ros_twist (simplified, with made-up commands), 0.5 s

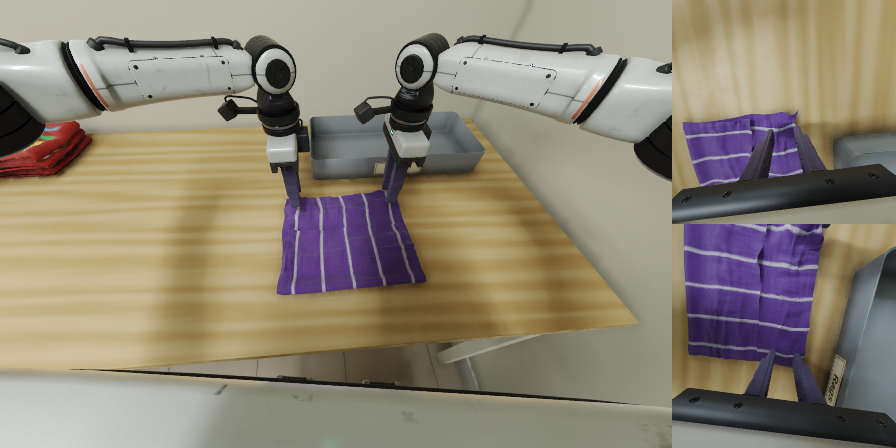R 538 -102 53, -2 0 -100, 99 13 -1, 33. L 515 118 53, 0 0 -100, 99 15 0, 36. Base. Head 3 53. Camera 144 4 435, 60 3 -80, 5 -100 0

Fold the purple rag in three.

right_twist: {linear: {x: 0.051, y: 0.008, z: -0.020}, angular: {x: 0.00, y: 0.00, z: 0.00}}
right_gripper: {position: 0.033}
left_twist: {linear: {x: 0.032, y: 0.004, z: -0.020}, angular: {x: 0.00, y: 0.01, z: -0.05}}
left_gripper: {position: 0.032}
cmd_vel: {linear: {x: 0.000, y: 0.000}, angular: {z: 0.000}}
head: {pan: 0.00, tilt: 0.00}
